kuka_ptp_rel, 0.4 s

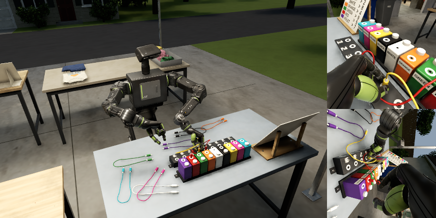R joints 93 26 -73 41 123 -73 -116, 689 -152 217, 64 27 -72, -38 92 1, 12, tips 15 28 124, 15 66 125, 7 43 74, -10 40 66, -22 39 59. L joints 91 16 -107 78 39 -80 159, 674 96 59, 63 -23 -74, -35 -94 0, 0, tips 17 -36 124, 17 -57 125, 6 -45 63, -10 -43 56, -22 -42 51. Torso joints 357. Base. Camera 1576 -479 935, -81 32 -49, 39 92 -4

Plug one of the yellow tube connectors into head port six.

R: PTP_REL {A1 0.00, A2 -0.07, A3 0.00, A4 -0.16, A5 0.01, A6 -0.04, A7 -0.07}
R: GRIP(11.5)
L: PTP_REL {A1 -0.51, A2 -0.21, A3 -0.02, A4 -0.43, A5 -0.38, A6 0.22, A7 0.13}
L: GRIP(0.1)
